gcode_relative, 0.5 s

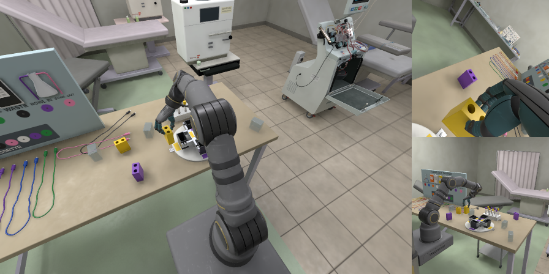R 512 45 163, 0 0 -100, -9 100 0, 23, tips 13 22 104, 17 57 105, 3 57 105. Base. Camera 9 122 672, 58 -30 -76, -46 -89 0

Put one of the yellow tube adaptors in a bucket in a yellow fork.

G91 G1 X7.5 Y-32.9 Z-10.5 A0.0 B-0.3 C-3.1 S8.4
